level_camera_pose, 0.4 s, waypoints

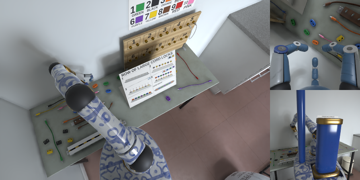R -278 853 427, 33 93 18, -81 38 -44, 41, tips 0 -29 133, 25 14 132, -25 14 132. Base. Camera 1016, 4 91 41, 100 -4 0
R431713357533593518419538456041t500500500i500500500m500500500 B500500500

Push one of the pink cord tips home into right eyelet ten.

R431727356533593518419538456028t500507500i493497500m507496500
